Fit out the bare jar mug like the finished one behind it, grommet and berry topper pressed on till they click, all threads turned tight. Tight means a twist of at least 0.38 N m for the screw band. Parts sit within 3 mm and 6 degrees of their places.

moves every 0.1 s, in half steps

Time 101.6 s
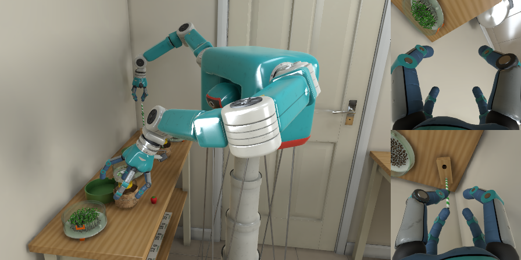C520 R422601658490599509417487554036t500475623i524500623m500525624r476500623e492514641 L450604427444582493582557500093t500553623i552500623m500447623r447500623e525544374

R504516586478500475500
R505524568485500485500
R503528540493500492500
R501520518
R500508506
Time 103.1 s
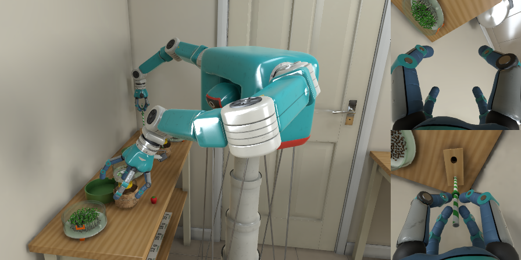C520 R422622670501600503416499554017t500484622i515500621m500514621r485500621e477533638 L450604427444582493582557500093t500553623i552500623m500447623r447500623e525544374

Rt500508497i489500495m500489495r511500495
Rt500496502i505500503m500506503r495500503
R500498500
Rt500492504i510500505m500511505r490500505
Rt500497501i505500502m500505502r495500502
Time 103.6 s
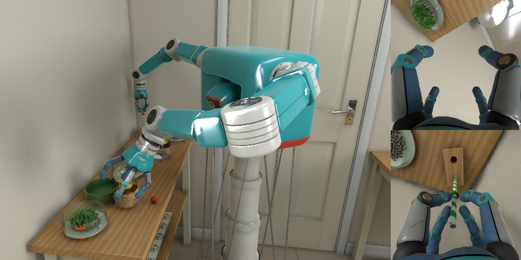C520 R422622670501600503416499554023t500481623i518500623m500518623r482500623e477533638 L450604427444582493582557500093t500553623i552500623m500447623r447500623e525544374

Ri502500500r498500500
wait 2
Rt500505500i495500500m500494500r505500500
Ri496500500r504500500
Rt500505500i495500500m500494499r504500500
Rt500505500i495500500m500493499r505500500
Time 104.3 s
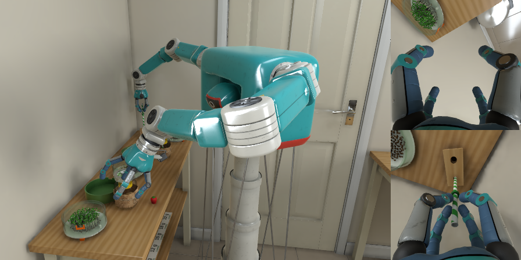C520 R422622670501600503416499554014t500486623i515500623m500514624r484500623e477533638 L450604427444582493582557500093t500553623i552500623m500447623r447500623e525544374

Rt500505500i495500500
Rt500505500i495500500m500495500r505500500
Rt500505500i495500500m500495500r505500500
Rt500501500i495500500m500499500r505500500
Ri500500499r505500500
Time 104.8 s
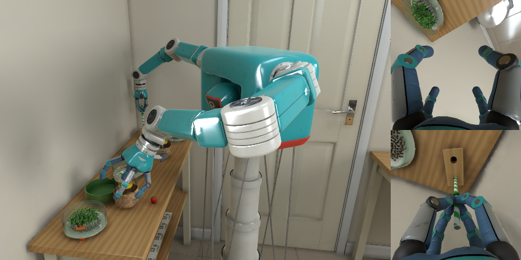C520 R422622670501600503416499554005t500491624i510500624m500509624r491500623e477533638 L450604427444582493582557500093t500553623i552500623m500447623r447500623e525544374

Rt500499499i500500499m500500499r506500500
Rt500503498i495500498m500496498r503500498
Rt500507497i488500495m500490495r507500495
Rt500510495i484500492m500486492r512500492
Rm500487493
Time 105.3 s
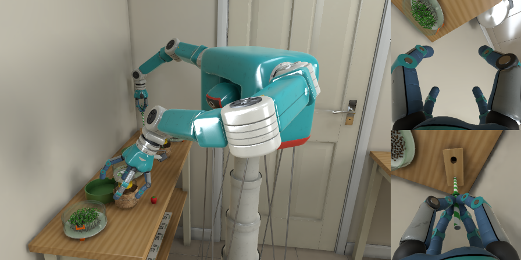C520 R422622670501600503416499554003t500492623i510500624m500508623r493500623e477533638 L450604427444582493582557500093t500553623i552500623m500447623r447500623e525544374

R502490502
R502472500
R501446492
R500418478
R498412450
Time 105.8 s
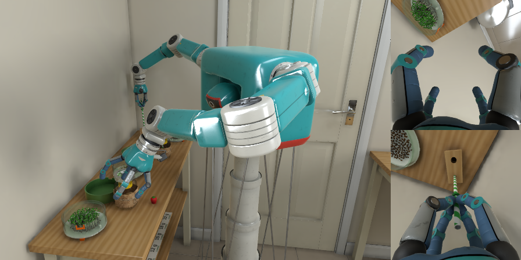C520 R422612668501600503416499554003t500492623i509500624m500508623r493500623e481526639 L450604427444582493582557500093t500553623i552500623m500447623r447500623e525544374

R496430414
R494450388
R493464378498500500500m499487493r510500494
R493472374
R495476374
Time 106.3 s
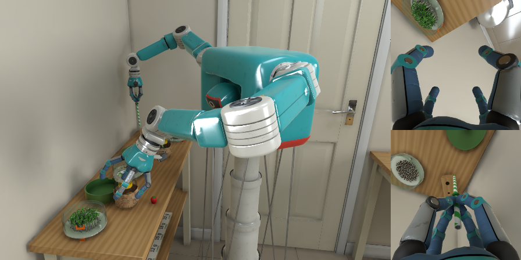C520 R420599639500600503416499554003t500492623i509500624m500508623r493500623e487517640 L450604427444582493582557500093t500553623i552500623m500447623r447500623e525544374

R495478372
R493478372498500500500
R495480372
R497480374m499487493
R501478374498500500500m499487493e450516475
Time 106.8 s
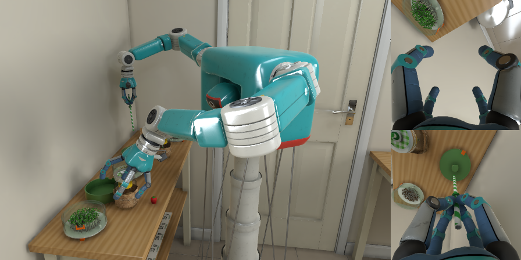C520 R418593604501600503416499554003t500492623i509500624m500508623r493500623e479520637 L450604427444582493582557500093t500553623i552500623m500447623r447500623e525544374

R503478373m499487493r510500495e448514472
R507478371498500502500m498487493e441512462
R511480373i485500492m498487493
R513480377498500500500m498487493
R515480375m498487493
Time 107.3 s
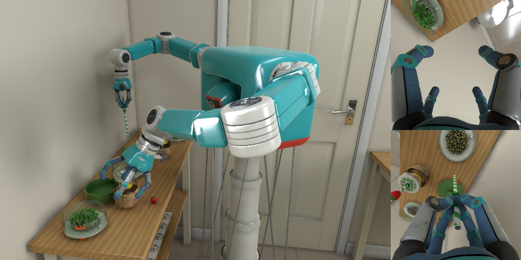C520 R420588570500600502416499554003t500492623i509500624m500508623r493500623e463524626 L450604427444582493582557500093t500553623i552500623m500447623r447500623e525544374

R519478374m498487493
R523478376498500500500m498487493
R525478376m498487492
R527480378m498487492e447502409
R529480376m498487492e453496399
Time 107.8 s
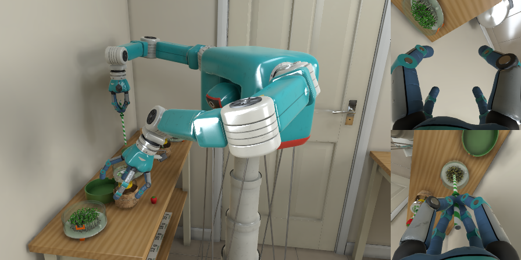C520 R426583536500600501416500554003t500492623i509500624m500508623r493500623e446527604 L450604427444582493582557500093t500553623i552500623m500447623r447500623e525544374

R529480376498500500500m498487493
R529484378m498487493
R529488378498500502500m498487493
R528496382t499509495m497487492
R526510390t499509495m497487492
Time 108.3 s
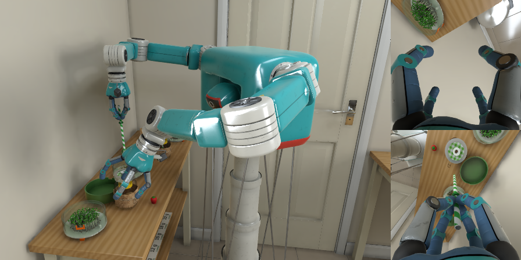C520 R433580502500600501416500554003t500492623i509500624m500508623r493500623e438528573 L450604427444582493582557500093t500553623i552500623m500447623r447500623e525544374

R522520414t499509495m497487492
R513526453t499509496m497487493
R505522484t499509496m497487493
R504512498m497487493
Rt499509495m497487492
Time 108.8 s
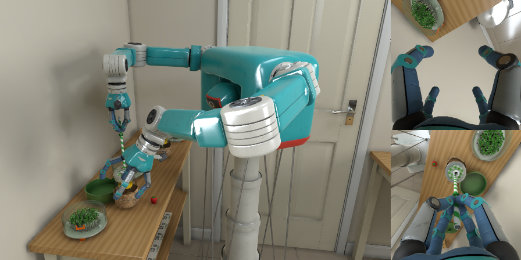C520 R436586489500600500416500554003t500492624i509500624m500508623r493500623e438531561 L450604427444582493582557500093t500553623i552500623m500447623r447500623e525544374

Rt499509495m497487492
Rt499509495m497487493
R500498502498500500500t499509495m497487493
R500502498496500502500t499509495m497487493
R502506496t499509495m497487492
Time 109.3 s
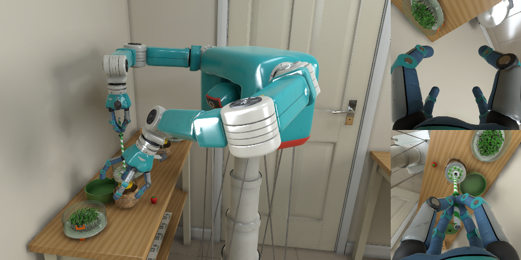C520 R436587489499600499416500554003t500492623i509500624m500508623r493500623e438532562 L450604427444582493582557500093t500553623i552500623m500447623r447500623e525544374

R502510498t499509495i486500492m497487492e500500502
R502516500t499509495m497487492
R502520500t499509495m497487493
R502532500t499509495m497487493
R502548502t499509495m497487492
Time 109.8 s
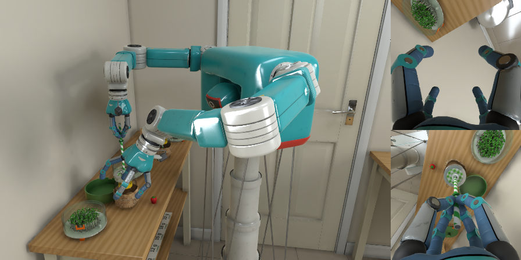C520 R436593488499600499416500554003t500492623i509500624m500508623r493500623e438534561 L450604427444582493582557500093t500553623i552500623m500447623r447500623e525544374

R502560502t499509495m497487492
R500562500498500500500t499509495m496487492
R500562502t499509495m496487493
R502562502t499509495m496487493
R502560500t499509495m496487493
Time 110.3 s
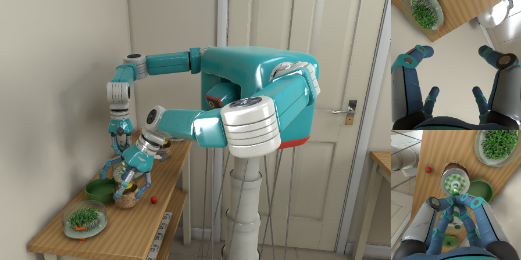C520 R436610488499600498416500554003t500492623i509500624m500508623r493500623e439545561 L450604427444582493582557500093t500553623i552500623m500447623r447500623e525544374

R502554500t499509495m496487492e504526494
R502542500t499509495m496487492
R502526502t499509495m496487492
R502512502t499509495m496487493r511500494
Rt499509495m496487493
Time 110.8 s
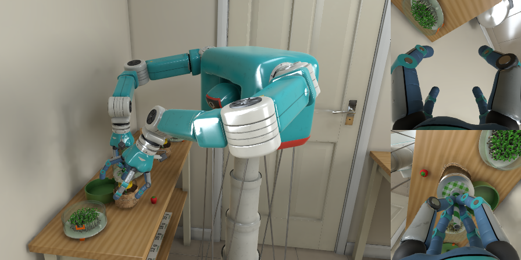C520 R436621488499600498416500554003t500492623i509500624m500508623r493500623e439550560 L450604427444582493582557500093t500553623i552500623m500447623r447500623e525544374

R502498500t499509495m496487493
Rt499509494i486501492m496487492
Rt499509495i486501492m496487492
Rt499505497i492500496m498492496r506500497
Rt500501500i499500500m500499500r501500500
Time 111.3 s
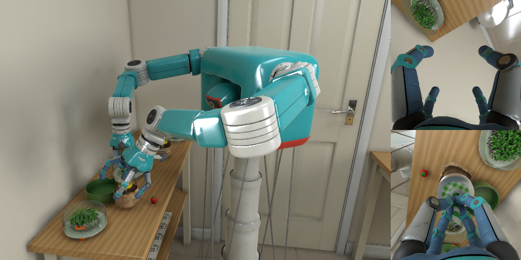C520 R436621488499600498416500554003t500492623i509500624m500508623r493500623e439550559 L450604427444582493582557500093t500553623i552500623m500447623r447500623e525544374

Rt500499500i501500500m500501500r499500500
Rt500497500i502500500m500503500r497500500
Rt500496499i503500499m500504499r496500499
Rt500493499i507500499m500507499r492500499
Rt500486500i514500499m500514500r485500500
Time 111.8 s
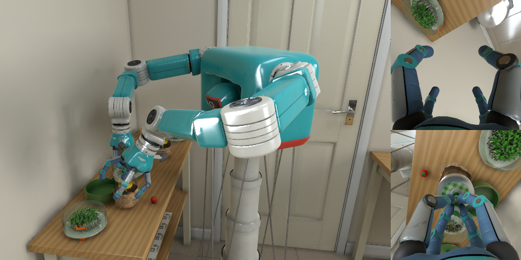C520 R436621488499600498416500554012t500487623i513500624m500512623r489500623e439550559 L450604427444582493582557500093t500553623i552500623m500447623r447500623e525544374

Rt500482500i518500499m500519500r480500500
Ri514500500
Rr490500500
Rm500504500
hold
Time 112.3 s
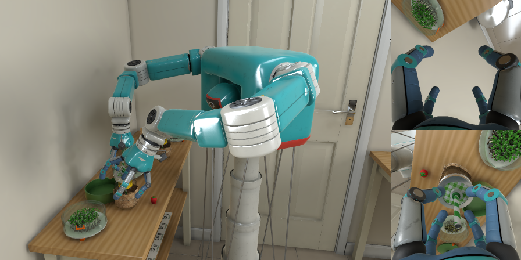C520 R436621488499600498416500554048t500469623i530500623m500530623r470500623e439550559 L450604427444582493582557500093t500553623i552500623m500447623r447500623e525544374

R502490502
R502474502
R502448500
R504418502500500502500
R524416504494502504500
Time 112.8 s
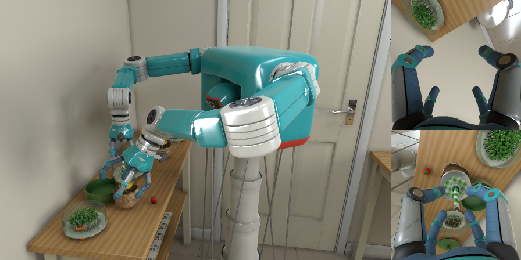C520 R436610488498600498416500554048t500469623i530500623m500530623r469500623e438544561 L450604427444582493582557500093t500553623i552500623m500447623r447500623e525544374

R563448510487502511500
R585492516481502515500e496490534
R585530518477504516500e500520528
R573562513481504513500e503548514
R555588508490504507500e508568497
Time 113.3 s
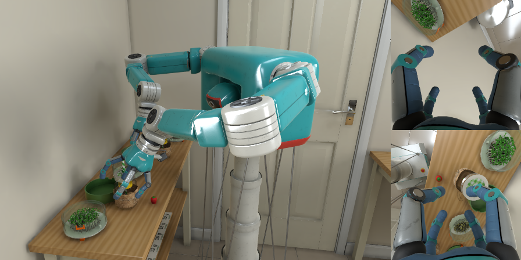C520 R454611491485597482418498557048t500469623i530500623m500530623r469500623e438546568 L450604427443582493582557500093t500553623i552500623m500447623r447500623e525544374

R536602505502504502500e513570479
R522604502514506501500e515564463
R514600501520506503500e519558453
R508594499518504503500e521554456
R504580500514504501500e522546466
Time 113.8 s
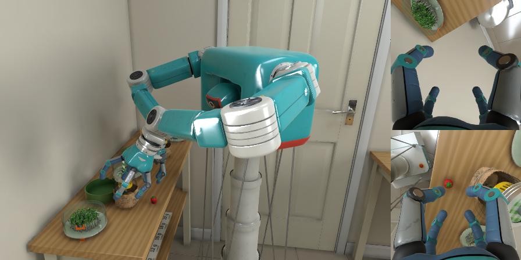C520 R460639492483598494420490560048t500469623i530500623m500530623r469500623e443563558 L450604427444582493582557500093t500553623i552500623m500447623r447500623e525544374

R502556502
R500530502
R502510500
hold
R502496500
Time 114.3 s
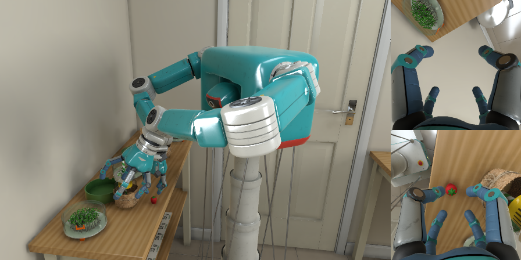C520 R460648492483598497421488560048t500469623i530500623m500530623r469500623e445568556 L450604427444582493582557500093t500553623i552500623m500447623r447500623e525544374

hold
R500500500502500496500t500505500i495500500m500495500r505500500
R500506498503500488500
R502514496505500480500i496500500
R502522498504500478500t500503499i494500498m500495498r505500498
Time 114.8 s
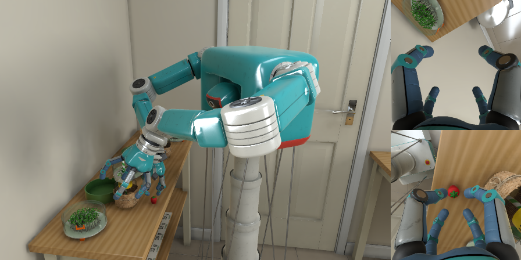C520 R460650491494600500420495560039t500474623i526500623m500526623r474500623e445569556 L450604427444582493582557500093t500553623i552500623m500447623r447500623e525544374

R502528498503500482500t500501500i499500500m500499500r501500500
R502528500
R502524500i502500501
R502514500
R500506500
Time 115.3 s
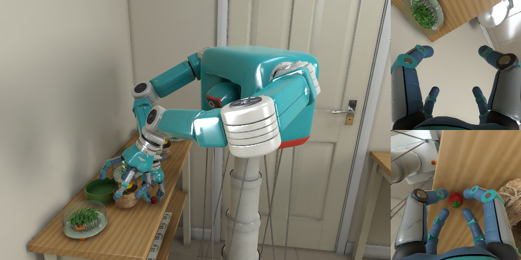C520 R461657491500600500420499560038t500474623i525500623m500525623r474500623e447573555 L450604427444582493582557500093t500553623i552500623m500447623r447500623e525544374

hold
R502498502
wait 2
Rt500505500i495500500m500496500r505500500
hold
Ri495500500m500496500
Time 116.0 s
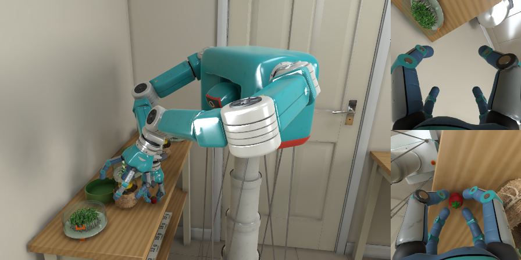C520 R461657491500600500420499560032t500478623i523500623m500523623r477500623e448573555 L450604427444582493582557500093t500553623i552500623m500447623r447500623e525544374

Rt500505500i495500500m500495500r505500500
Ri495500500r505500500
Rt500505500i495500500m500495500r505500500
Rt500505500i494500500m500495500r505500500
Rt500505500i494500500m500495500r505500500
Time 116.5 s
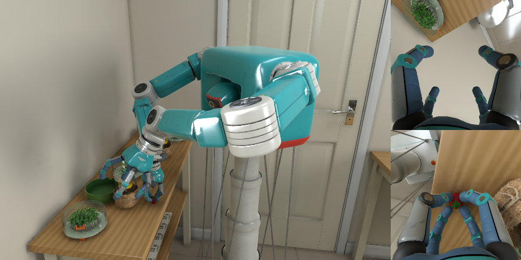C520 R461657491500600500420499560020t500484623i516500624m500517623r483500623e448573555 L450604427444582493582557500093t500553623i552500623m500447623r447500623e525544374

Rt500505500i496500500m500495500r505500500
Rt500502499i495500498m500496498r504500498
Rt500505496i490500494m500491495r509500495
hold
R502492500t500505497i491500495
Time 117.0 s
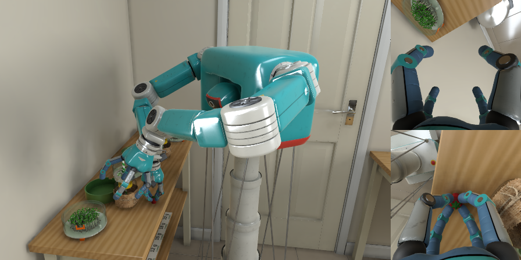C520 R461657491500600500420499560016t500486622i514500623m500515623r485500623e448573556 L450604427444582493582557500093t500553623i552500623m500447623r447500623e525544374

R502474500i492500496m500493497e490480499
R500446500500504500500
R496414500500508500500
R492392499500512500500
R486382497500516500500
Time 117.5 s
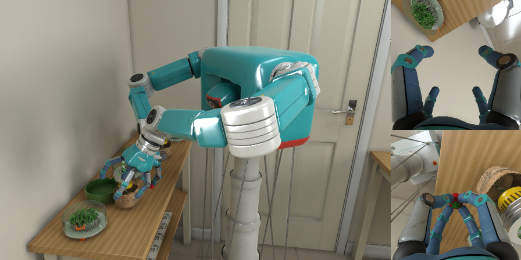C520 R459637491500600500424500565016t500486622i514500623m500515623r485500623e443564557 L450604427444582493582557500093t500553623i552500623m500447623r447500623e525544374

R478382498500520500500e479432512
R468384496500520500500e482430507
R456388495500520500500e487434509
R443392494500520500500
R437402494500518500500
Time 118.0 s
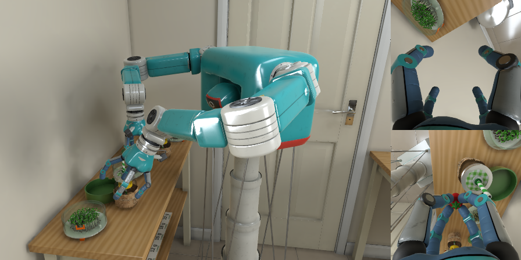C520 R447607490499600500438500578016t500486622i514500623m500515623r485500623e439546561 L450604427444582493582557500093t500553623i552500623m500447623r447500623e525544374

R433414493500514500500
R441442494502510500500
R464484497
R484510497500502500500
R496510500
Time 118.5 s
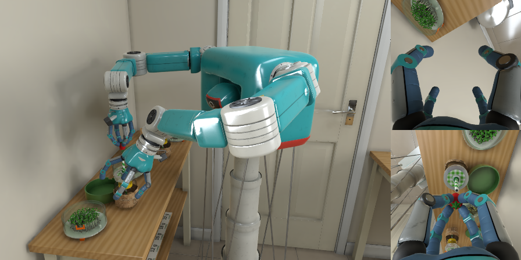C520 R436600488500600501443500582016t500486622i514500623m500515623r485500623e438540560 L450604427444582493582557500093t500553623i552500623m500447623r447500623e525544374

hold
hold
R502504500
R500510500
R500516500
R500518500
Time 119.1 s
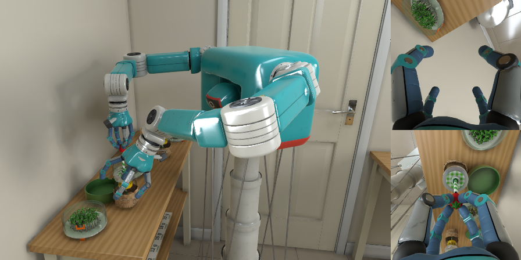C520 R436602488500600500443500582016t500486622i514500623m500515623r485500623e438542560 L450604427444582493582557500093t500553623i552500623m500447623r447500623e525544374

R502520500
R502522500
R502522502
R502520502
R502516500
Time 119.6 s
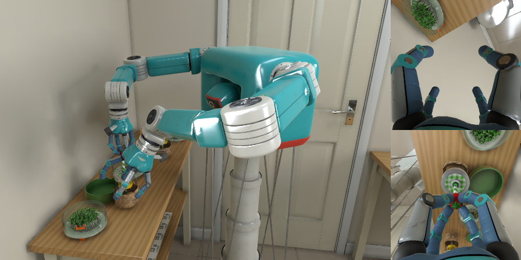C520 R435608488500600500443500582016t500486622i514500623m500515623r485500623e439545560 L450604427444582493582557500093t500553623i552500623m500447623r447500623e525544374

R502520502
R500522504
R500522504
hold
R502520504
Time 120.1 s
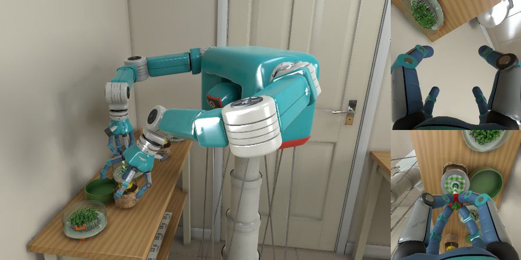C520 R436608488499600500443500582016t500486622i514500623m500515622r485500622e439546559 L450604427443582493582557500093t500553623i552500623m500447623r447500623e525544374

R502508504
R500496504
R500490504
R502484502
hold
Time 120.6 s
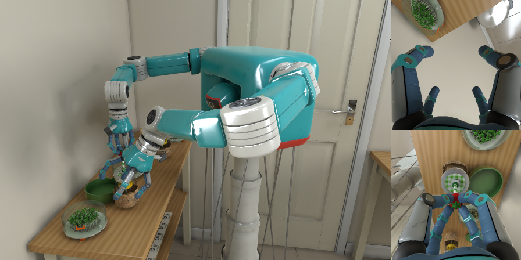C520 R435607488500600501443499582016t500486622i514500623m500515623r485500623e439545560 L450605427444582493583556500093t500553623i552500623m500447623r447500623e525544374

hold
R502496502
hold
hold
R502502500
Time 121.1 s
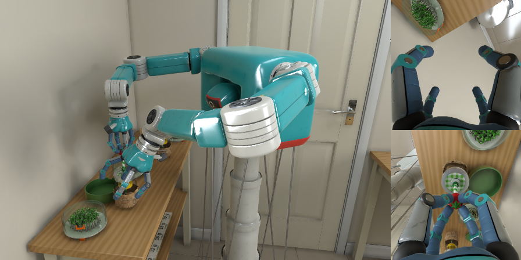C520 R436606488500600501443500582016t500486622i514500623m500515623r485500623e439545560 L450604427444582493582557500093t500553623i552500623m500447623r447500623e525544374

R502506500m500492496e500496500
R502508500
R500504500
hold
Rm500493497
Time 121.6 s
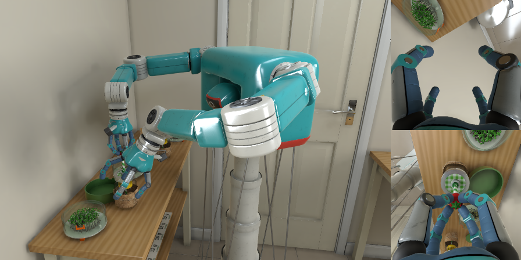C520 R435608488500600501443500582016t500486622i514500623m500515622r485500623e439544559 L450604427444582493582557500093t500553623i552500623m500447623r447500623e525544374

R502500502
hold
Rt500504499i494500498m500495498r506500498
Rt500501499i498500499m500498499r502500499
Rt500499500i501500500m500501500r499500500
Rt500498500i502500500m500502500r498500500
Rt500497500i503500500m500503500r497500500
Rt500495500i504500500m500504500r496500500
Rt500487500i514500500m500513500r486500500
Rm500511500r488500500
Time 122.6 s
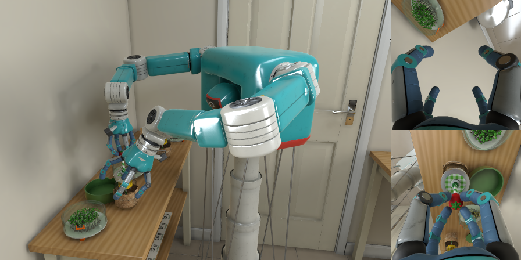C520 R435608488500600501443499582028t500479623i520500623m500521623r479500623e439545559 L450604427444582493582557500093t500553623i552500623m500447623r447500623e525544374

Ri510500500
Ri504500500
R502494500
R502480500
R502464504498500502500
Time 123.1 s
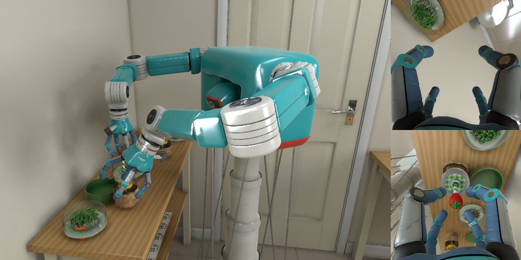C520 R435607488500600501443500582045t500471623i529500623m500529623r470500623e439544559 L450604427444582493582557500093t500553623i552500623m500447623r447500623e525544374

R504450522493496509500
R505446542485494517500
R506468558478492526500
R507496566472490534500
R507512566473490538500
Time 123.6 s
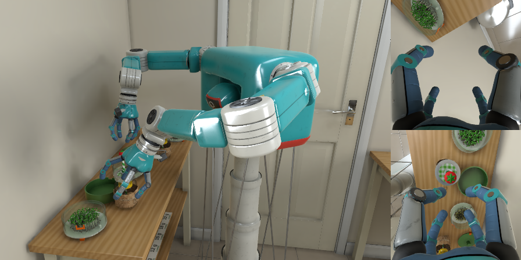C520 R436598499481597484438501579045t500471623i529500623m500529623r470500623e438539579 L450604427444582494582557500093t500553623i552500623m500447623r447500623e525544374

R507518564477490540500
R501524566483490539500
R491526571489490539500e532540588
R477530578504490532500e532528578
R464534583520490521500
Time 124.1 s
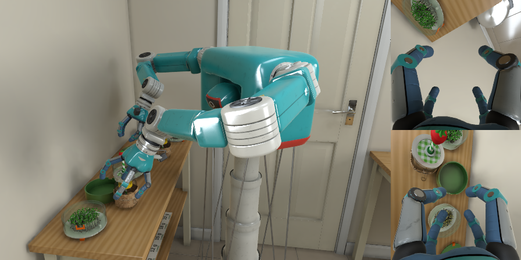C520 R433605518452582470433487573045t500471623i529500623m500529623r470500623e445546603 L450604427444582493582557500093t500553623i552500623m500447623r447500623e525544374

R451534580527490514500
R445534576529492510500
R443534572525494506500
R447530566516494501500
R461520549508494499500e516486525
